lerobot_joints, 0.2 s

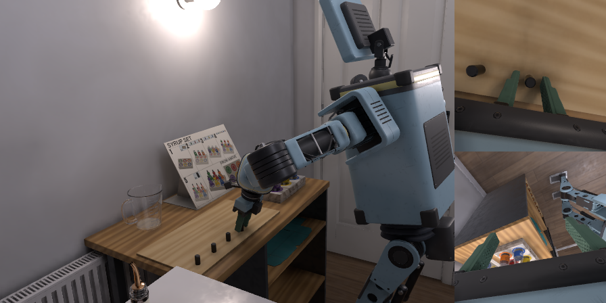R joints 145 93 -118 125 -72 93 129, 312 -394 1095, 2 25 -97, -100 8 0, 110. L joints 70 85 -86 131 49 -60 -115, 348 388 889, 33 3 -94, 13 -99 1, 35. Torso joints 493. Base. Camera -428 1278 1470, 66 -71 -26, -74 -67 -5
{"right_j1.pos": 145.2, "right_j2.pos": 93.1, "right_j3.pos": -118.4, "right_j4.pos": 125.1, "right_j5.pos": -72.4, "right_j6.pos": 92.8, "right_j7.pos": 129.5, "right_grip.pos": 100, "left_j1.pos": 69.7, "left_j2.pos": 84.9, "left_j3.pos": -86.4, "left_j4.pos": 130.7, "left_j5.pos": 48.8, "left_j6.pos": -59.9, "left_j7.pos": -114.8, "left_grip.pos": 32, "t1.pos": 492.7, "forward.pos": 0.0, "left.pos": 0.0, "turn_left.pos": 0.0}

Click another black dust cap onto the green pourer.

{"right_j1.pos": 145.2, "right_j2.pos": 93.1, "right_j3.pos": -118.4, "right_j4.pos": 125.2, "right_j5.pos": -72.4, "right_j6.pos": 92.8, "right_j7.pos": 129.5, "right_grip.pos": 100, "left_j1.pos": 69.6, "left_j2.pos": 85.0, "left_j3.pos": -86.4, "left_j4.pos": 130.9, "left_j5.pos": 48.2, "left_j6.pos": -59.7, "left_j7.pos": -114.5, "left_grip.pos": 3, "t1.pos": 492.7, "forward.pos": 0.0, "left.pos": 0.0, "turn_left.pos": 0.0}
